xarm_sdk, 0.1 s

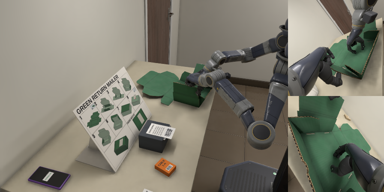R 503 -24 17, 1 1 -100, 86 51 2, 33, tips 15 25 123, 24 72 125, 6 74 125, -10 40 66, -21 39 60. L 481 143 121, 28 -24 -93, -69 62 -37, 35, tips 15 -12 110, 15 -81 110, 6 -44 74, -10 -40 66, -22 -39 59. Base. Camera 202 1236 742, 40 -76 -51, -89 -46 -2
right.set_servo_cartesian([503.5, -24.2, 16.8, 179.0, -0.4, 121.0])
right.set_gripper_position(294)
right.move_thumb(15.2, 25.1, 123.1)
right.move_index(23.5, 72.4, 125.3)
right.move_middle(6.4, 74.0, 125.0)
right.move_ring(-9.6, 40.2, 65.6)
right.move_little(-21.3, 39.2, 59.5)
left.set_servo_cartesian([481.0, 142.6, 121.1, -158.1, 0.2, -131.5])
left.set_gripper_position(311)
left.move_thumb(15.5, -12.0, 109.5)
left.move_index(15.2, -80.7, 110.2)
left.move_middle(6.2, -43.7, 74.3)
left.move_ring(-9.8, -40.1, 66.2)
left.move_little(-21.6, -39.3, 59.3)
base.move(0.0, 0.0, 0.0)

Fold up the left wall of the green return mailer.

right.set_servo_cartesian([499.7, -25.9, 0.8, 180.1, -0.1, 121.2])
right.set_gripper_position(507)
right.move_thumb(15.2, 3.0, 125.1)
right.move_index(24.5, 75.4, 125.3)
right.move_middle(6.4, 75.7, 125.6)
right.move_little(-21.1, 39.2, 59.6)
left.set_servo_cartesian([479.7, 103.8, 128.4, -158.1, 0.1, -130.0])
left.set_gripper_position(302)
left.move_thumb(16.3, -13.1, 109.0)
left.move_index(15.4, -80.3, 110.7)
left.move_middle(6.2, -43.5, 74.2)
left.move_ring(-9.8, -40.1, 65.5)
left.move_little(-21.0, -39.4, 58.6)
